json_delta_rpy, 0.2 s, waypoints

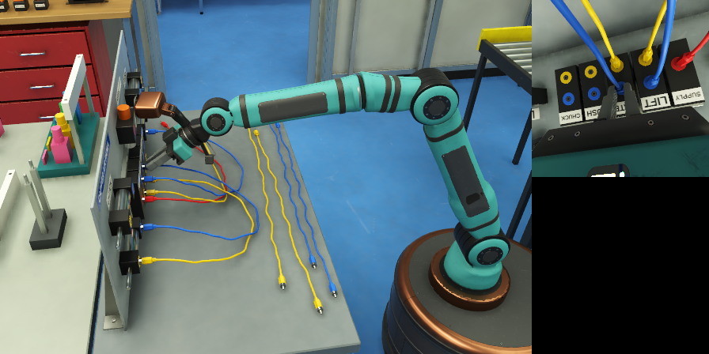R 1048 186 998, 79 22 -57, -27 96 0, 14. Camera 617 1255 1803, 9 -79 -61, -99 -11 0

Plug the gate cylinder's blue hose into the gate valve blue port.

{"arm": {"position": {"x": -0.9, "y": -0.5, "z": -0.1}, "rotation": {"roll": -0.1, "pitch": 0.4, "yaw": -0.2}, "grip": 0.00}}
